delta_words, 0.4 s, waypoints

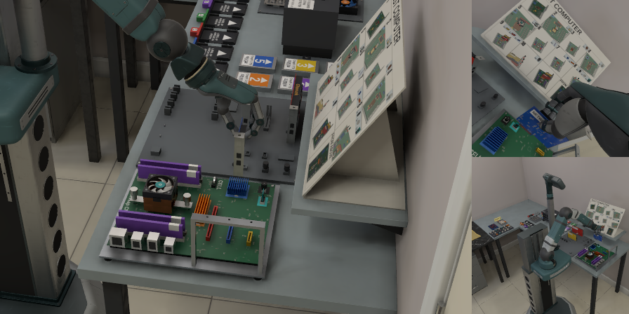R 32 838 1197, 14 99 -4, 98 -14 -15, 8, tips 15 35 124, 24 58 125, 7 58 125. Base. Camera 1040, 1 60 80, 100 -2 0

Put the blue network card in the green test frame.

R away 1 tipaway 0 close 8t502514495i499494498m499492497 B556500499
